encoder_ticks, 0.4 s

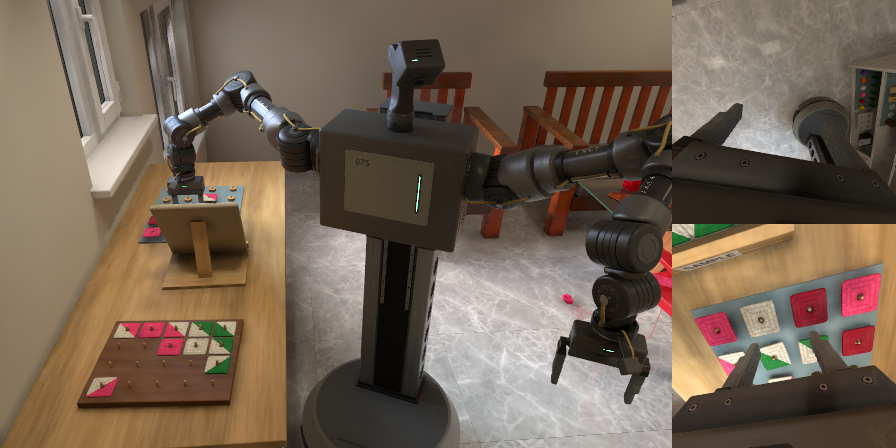R joints 76 134 -106 98 -63 6 27, -30 -716 81, 0 0 -100, 44 -90 0, 68. L joints -33 130 17 110 -57 23 135, 446 481 230, 0 0 -100, 0 -100 0, 110. Torso joints 715. Base. Camera 1224 287 947, -80 -31 -51, -36 93 1
2916,3574,838,3159,1336,2116,2359,68,1671,3532,2238,3305,1405,2310,3587,110,715,0,0,2048

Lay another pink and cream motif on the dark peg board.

2876,3702,703,3256,1484,2092,2296,68,1668,3533,2239,3304,1407,2308,3588,110,716,0,0,2048
